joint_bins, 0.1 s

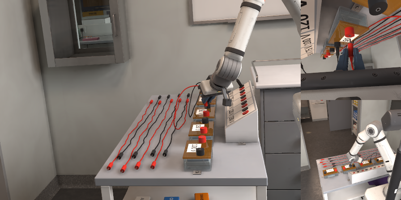R joints -35 29 125 -67 56 148, 497 99 113, 41 -65 -64, 85 53 0, 11. Torso joints 518. Camera 351 1624 516, 22 -94 -25, -97 -21 -9

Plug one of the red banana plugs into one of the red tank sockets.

128 130 128 127 127 130 0 128
